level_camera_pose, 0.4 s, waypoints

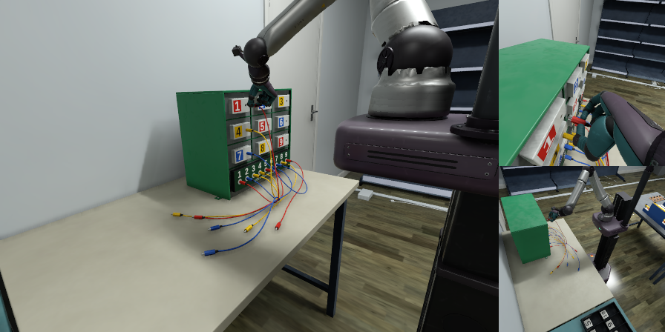R 17 66 911, -36 86 37, 67 -4 74, 2, tips 19 34 106, 19 57 108, 7 45 63, -10 43 56, -22 42 51. Base. Camera 418, -1 31 95, 100 3 0
R504516478464586537567496574002t500500500i500500500m500500500r500500500l500500500 B500500500

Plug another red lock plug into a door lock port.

R503516478464586537567496574000t500503499i500497498r499499499
